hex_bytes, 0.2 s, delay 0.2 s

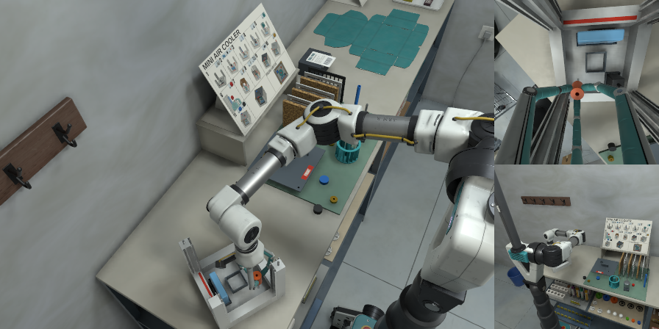R -52 1122 485, 7 100 0, 6 0 100, 22, tips 0 -16 199, 15 9 199, -15 10 199. Base. Camera 1217, -5 78 63, 100 7 0

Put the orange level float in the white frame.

7FD803810800800800F598007F4803800800800800800800800800800
